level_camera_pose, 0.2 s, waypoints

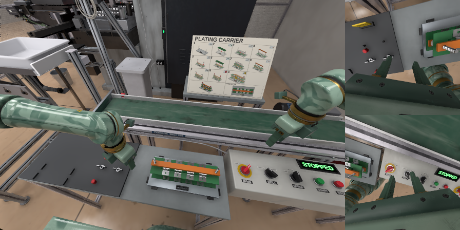R 359 379 244, 0 100 0, 92 0 40, 41. L -176 467 208, 0 100 0, 83 0 -56, 56. Base. Head 9 46. Camera 1373, 0 72 70, 100 0 0
R590595311500600500592500540041 L456617302500600500583500444056 B500500500 E500500

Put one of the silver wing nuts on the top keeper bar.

L447622302500600500595500468056
